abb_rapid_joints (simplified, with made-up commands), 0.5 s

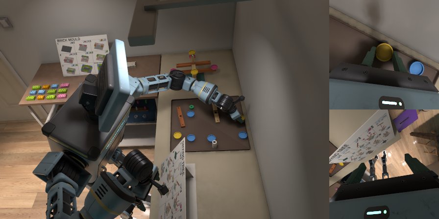R joints 143 42 -87 104 -63 106 -114, 431 -199 403, 0 0 -100, 0 -100 0, 110. L joints 82 55 -66 70 -131 63 56, 626 536 39, 40 30 -87, 58 -81 -2, 46. Torso joints 428. Base. Camera 727 -471 1274, -35 56 -75, 91 39 -12
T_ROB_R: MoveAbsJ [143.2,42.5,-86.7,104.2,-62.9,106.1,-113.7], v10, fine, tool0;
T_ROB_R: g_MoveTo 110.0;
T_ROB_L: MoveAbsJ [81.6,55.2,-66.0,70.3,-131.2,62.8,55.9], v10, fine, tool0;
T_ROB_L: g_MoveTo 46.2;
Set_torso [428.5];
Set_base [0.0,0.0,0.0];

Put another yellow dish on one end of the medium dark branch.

T_ROB_R: MoveAbsJ [143.2,42.5,-86.7,104.1,-62.9,106.1,-113.8], v10, fine, tool0;
T_ROB_L: MoveAbsJ [81.8,67.0,-62.4,80.4,-128.6,72.1,64.4], v300, fine, tool0;
T_ROB_L: g_MoveTo 38.8;
